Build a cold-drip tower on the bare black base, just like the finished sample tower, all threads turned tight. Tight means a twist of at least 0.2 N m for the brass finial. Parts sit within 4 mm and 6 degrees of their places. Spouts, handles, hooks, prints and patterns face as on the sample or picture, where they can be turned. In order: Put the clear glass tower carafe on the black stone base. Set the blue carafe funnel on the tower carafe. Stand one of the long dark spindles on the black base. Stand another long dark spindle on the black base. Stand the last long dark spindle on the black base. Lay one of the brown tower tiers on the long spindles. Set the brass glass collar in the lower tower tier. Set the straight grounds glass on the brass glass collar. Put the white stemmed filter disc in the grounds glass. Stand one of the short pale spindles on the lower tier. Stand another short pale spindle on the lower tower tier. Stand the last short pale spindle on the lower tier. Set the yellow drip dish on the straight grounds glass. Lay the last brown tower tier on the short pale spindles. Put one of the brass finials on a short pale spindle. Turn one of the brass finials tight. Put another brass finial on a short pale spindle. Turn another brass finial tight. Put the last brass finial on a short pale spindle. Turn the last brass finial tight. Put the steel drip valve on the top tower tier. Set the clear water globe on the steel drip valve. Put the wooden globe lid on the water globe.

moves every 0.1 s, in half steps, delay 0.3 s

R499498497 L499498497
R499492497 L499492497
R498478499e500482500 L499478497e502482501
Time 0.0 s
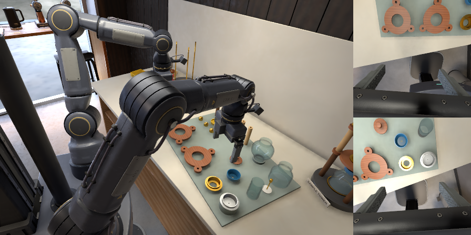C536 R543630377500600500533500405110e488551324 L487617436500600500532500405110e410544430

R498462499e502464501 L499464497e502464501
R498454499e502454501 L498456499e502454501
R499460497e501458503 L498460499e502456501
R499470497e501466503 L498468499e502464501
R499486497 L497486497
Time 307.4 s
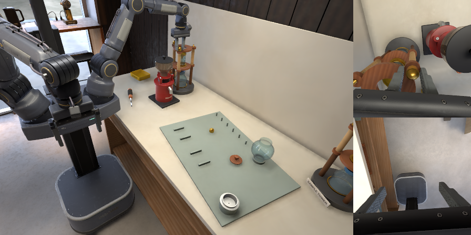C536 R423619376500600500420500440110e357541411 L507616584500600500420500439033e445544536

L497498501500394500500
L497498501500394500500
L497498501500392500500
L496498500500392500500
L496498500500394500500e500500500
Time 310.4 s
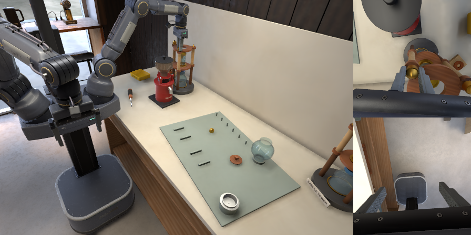C536 R423619376500600500420500440110e357541411 L506615584500600500456500590025e451545530

L498498499500548500500
L498498499500594500500
L498498499500616500500
L498498499500616500500
L498498499498616499500
L498498499498618499500
L498498499498616499500
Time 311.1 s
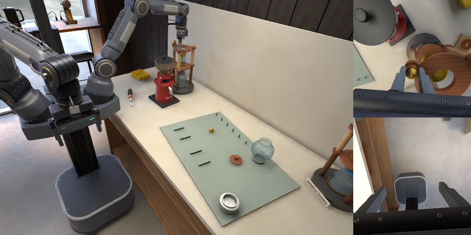C536 R423619376500600500420500440110e357541411 L506615584500600500518500598025e450545531

L498498499498614499500
L498498499498614499500
L498498499498616499500e491502513
L498498499498614499500
L498498499500614500500
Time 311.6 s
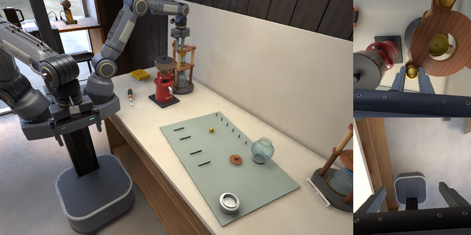C536 R423619376500600500420500440110e357541411 L507616584500600500594500533025e449544532

L498498499500614500500
L498498499500614500500
L498498499500616500500
L498498499500618500500
L498498499500616500500
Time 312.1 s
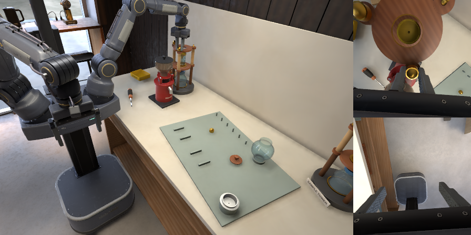C536 R423619376500600500420500440110e357541411 L507616584500600500577500436025e447544534

L498498499500614500500
L498498499500614500500
L498498499500616500500
L498500499500618500500e494502513
L498500499500616500500
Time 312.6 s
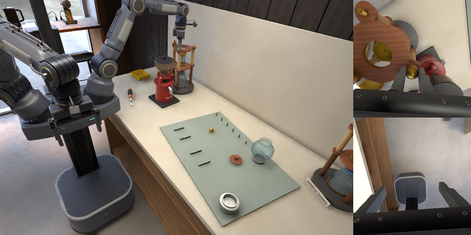C536 R423619376500600500420500440110e357541411 L507616584500600500483500401025e446544535

L498500499500616500500
L498500499500614500500
L498500499500616500500
L498500499500606500510
L498498499500570500508
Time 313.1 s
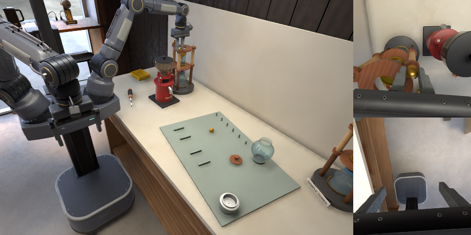C536 R423619376500600500420500440110e357541411 L507616584500600500406500466025e444544537

L498498499500526500500
hold
hold
L494500501500500500500
hold
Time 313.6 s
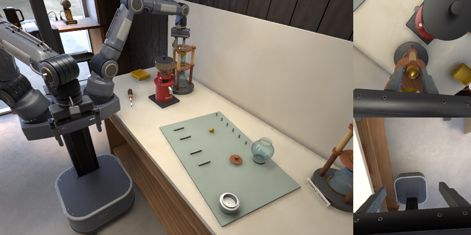C536 R424619375500600500420500440110e357541411 L507616583500600500404500527033e444545538

L496498502
hold
hold
hold
L497498501500456500500
L497498501500412500500
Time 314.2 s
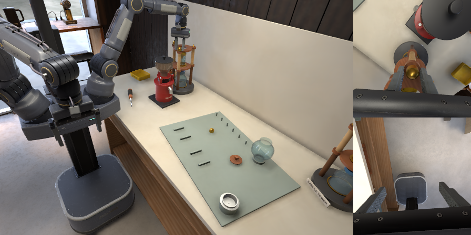C536 R424619375500600500420500440110e356541411 L507616584500600500404500527033e444545538

L498498499500394500500
L498498499500394500500
L496498500500392500500e501500498
L494498501500390500500
L496498502500390500500
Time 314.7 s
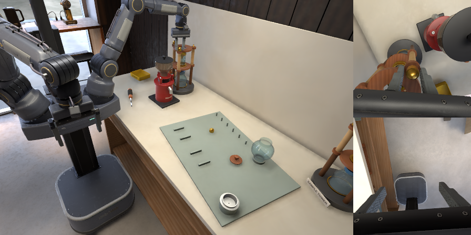C536 R424619375500600500420500440110e356541411 L507616584500600500408500460033e445545537

L497498501500394500500
L498498499500392500500
L497498501500392500500
L497498501500394500500
L496498500500392500500
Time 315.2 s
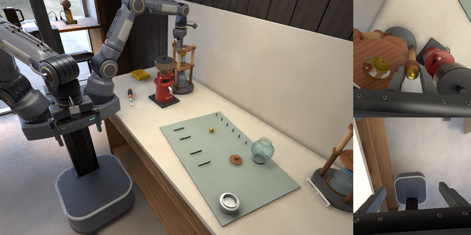C536 R424619376500600500420500440110e356541411 L507616584500600500484500401033e446545535

L496498500500394500500
L497498501500392500500
L497500501500392500500
L497500501500392500500e500500500
L497498501500392500500
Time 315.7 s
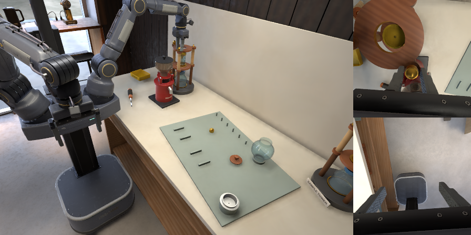C536 R423619375500600500420500440110e356541411 L507616583500600500572500431033e448545534

L496496502500392500500
L497498501500392500500
L497498501501392498500
L496498500501392498500
L496498500500392500500
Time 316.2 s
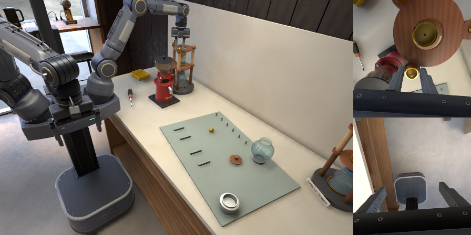C536 R423619376500600500420500440110e356541411 L507616584500600500597500522033e449545533

L497498501500392500500
L497498501500402500500
L497498501500438500500
L497498501500474500500
L497498501
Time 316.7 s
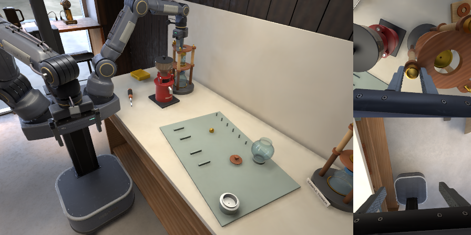C536 R424619376500600500420500440110e357541411 L507616584500600500538500593033e450545531

L497498501500500500467
hold
hold
hold
hold
hold
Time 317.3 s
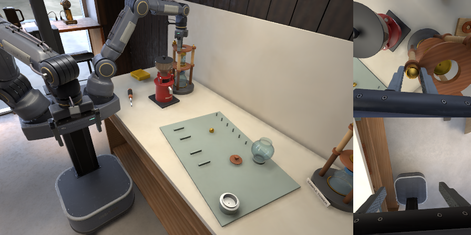C536 R424619375500600500420500440110e356541411 L507616584500600500527500596026e451545531

hold
hold
L496498500501544498500
L496498500499590497500
L496498500498608499500
L497498501500610500500
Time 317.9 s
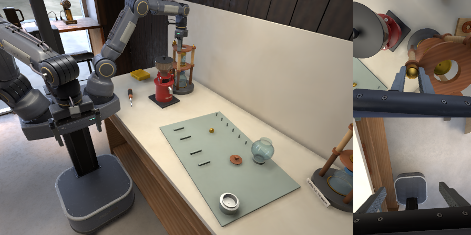C536 R424619375500600500420500440110e356541411 L507616584500600500530500595025e450545531

L497498501500610500500e492500512
L497498501500612500500
L497498501500610500500
L499498502500608500500
L499498502500610500500
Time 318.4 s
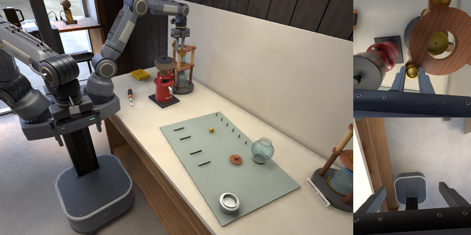C536 R423619375500600500420500440110e356541411 L507616583500600500596500528025e448544533

L499498502500612500500
L499498502500612500500
L499498502500612500500
L499498502500608500500
L500498500498610499500
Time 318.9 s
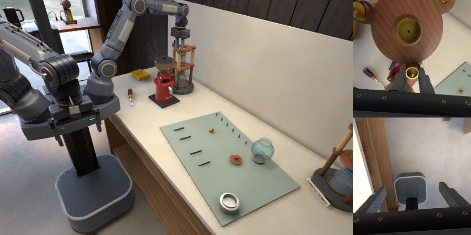C536 R423619375500600500420500440110e357541411 L506616583500600500576500435025e447544534

L500498500498610499500
L500498500499608497500e492500512
L500498500499612497500
L500498500498610499500
L501498498500612500500
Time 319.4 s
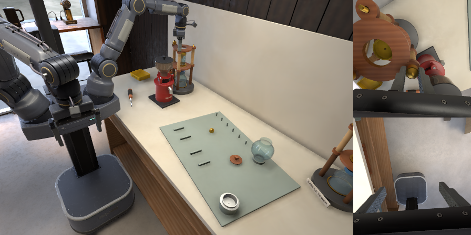C536 R424619376500600500420500440110e357541411 L506616584500600500487500401025e446544536

L501498498498608499500
L499498497498610499500
L499498497498610499500
L499498497498610499500
L499498497500602500500
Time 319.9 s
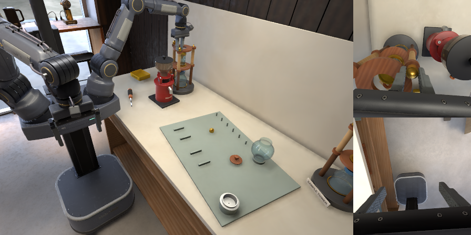C536 R423619376500600500420500440110e357541411 L506616584500600500409500458025e445545537

L498498496500564500500
L498498499498528499500
hold
hold
L498498499501502498510
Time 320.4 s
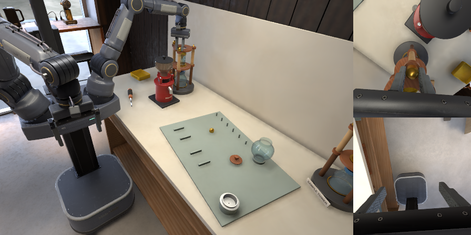C536 R423619376500600500420500440110e357541411 L507616584500600500406500533026e444545538

L498498499501502498506
hold
L498498499500500500500
hold
hold
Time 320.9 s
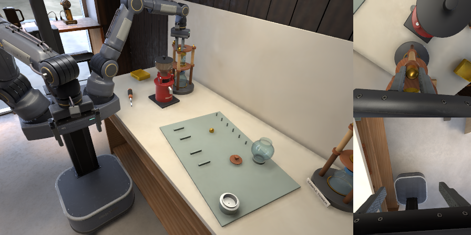C536 R423619376500600500420500440110e357541411 L507616584500600500406500535026e444544538

L496494502
L497468498500498500500
L499444490500494500500
L509448468498482499500
L518472445497470501500
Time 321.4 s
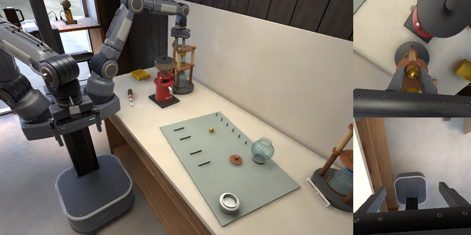C536 R424619375500600500420500440110e356541411 L507615583500600500406500534032e444544538

L527500429497462501500
L527522425497462501500
L526532426496462500500
L527536429496462500500e506502499
L527538429496462500500
